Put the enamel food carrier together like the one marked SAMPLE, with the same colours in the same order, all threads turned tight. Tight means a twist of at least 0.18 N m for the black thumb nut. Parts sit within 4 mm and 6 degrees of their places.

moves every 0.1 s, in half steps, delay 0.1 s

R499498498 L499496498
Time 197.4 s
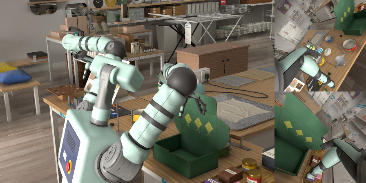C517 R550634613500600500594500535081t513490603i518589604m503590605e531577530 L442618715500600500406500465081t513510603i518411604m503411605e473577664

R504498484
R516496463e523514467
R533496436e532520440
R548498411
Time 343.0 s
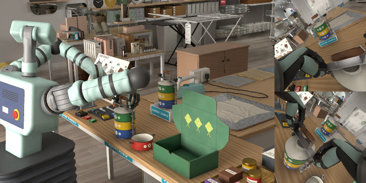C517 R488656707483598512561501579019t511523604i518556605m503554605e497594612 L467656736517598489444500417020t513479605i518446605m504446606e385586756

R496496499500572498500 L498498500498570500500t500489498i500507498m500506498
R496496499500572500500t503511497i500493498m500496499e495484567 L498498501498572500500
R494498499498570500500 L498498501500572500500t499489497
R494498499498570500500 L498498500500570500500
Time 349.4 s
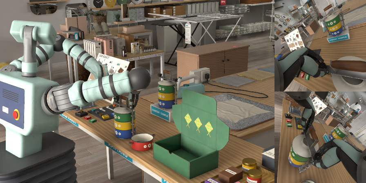C517 R488656707480598506528500596022t512521605i518556605m504557605e497595611 L468656736520598496478500402023t513480605i517444605m503444605e393579745

Rm500496501 Lt500494498i500502499
Rt501505499i500498499m500501500 Lt500489498i500504499m500501499
Rt501511497i499497498m500500499 Lt500493498i500502499m500501499
R497498497500502500500t502515497i499494498m500499499 L496498499500502500500t500495499
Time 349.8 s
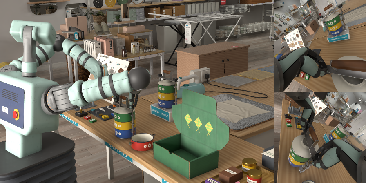C517 R488656708480598506528500596021t512521605i518554606m504555605e497595611 L467656736520598495479500402020t513478604i517446605m503445605e393579745

R498496500500516500500t501513497m500498499 L496498501500516500500t500494499i500502499
R498496500500534500500t501511497i500492498 L498498501500534500500t500493499i500504499
R496498499498552500500m500497499 L498496501500552500500
R496498499498564500500e500490523 L496498501500564500500t499491498i500504499
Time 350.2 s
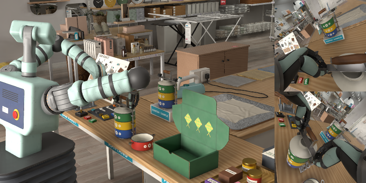C517 R488656707481598509545500589019t512524604i518555606m504556605e497594611 L467656736519598492461500408019t514477604i518446605m503445605e391580748

R496496499500570498500t501509498 L497498503498570500500t499491498i500505499m501502500
R494496499500570498500 L497498503498572500500t499490497
R496496499500570500500 L497498503500572498500m500502499
R496496499500570500500 L498498501500572498500
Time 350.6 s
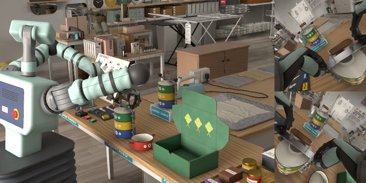C517 R488656707489598517584500554019t512524604i519554605m504556605e497592618 L467656736512598483420499440019t514477604i518446605m504445605e381587760

R496496499500570498500 L500498502498572500500i499506498
R496496499500570498500 L500496502498570500500t498492498
R496496499500560500500 L500496502499560498500
R499496498498548500500t502508498i499494498 L500498502499548498500t499493499i500505499
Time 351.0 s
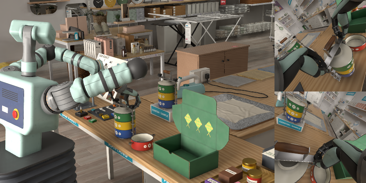C517 R488656708499598521600500504019t511523604i519554605m503555605e496590632 L467656736502598479401499489019t514476604i517446605m503445604e375595766

R499496498498530500500t501503499i500498499m500499499 L500496500500532498500t500497500i500502500m500501500
R499496498500516500500t501500500i500501500m500501500 L498496500500516500500t501500500i500499500m500499500
Rt500499500i500502500m500502500 L499498498500506500500t500501500i500499500
Rt500499500i500503500m500503500 Lt499502500i500498500m500498500
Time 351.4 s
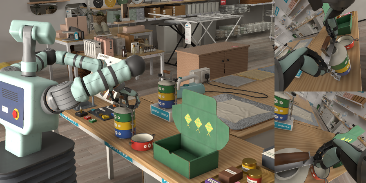C517 R488656707503598521599500484021t511521605i519554605m503555605e494589639 L467656736498598479400500509020t515477605i518444605m503444605e375601768

Rt500499500i500503500m500503500 Lt499502500i500498500m500497500
R498498500t501496500i500506500m500505500 Lt499503499i500497500m500496500
Rm500503500
Lt499502500i500497500
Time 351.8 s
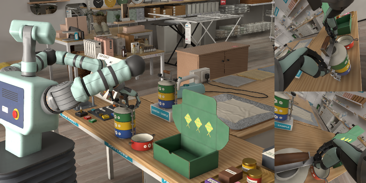C517 R488656707504598520599500484028t511519605i519559605m503560605e494589639 L467656736498598479400500509026t514480604i518442605m503441605e375602768

R499496498500486500500t501499500i499501500 L498496500500486500500t499502500m500499500
R497496497500454500500t501500500 L496496501500454500500
R497496497500428500500 L494496499500428500500t499501500i500499500
R499496496500414500500 L493496494500414500500m500499500
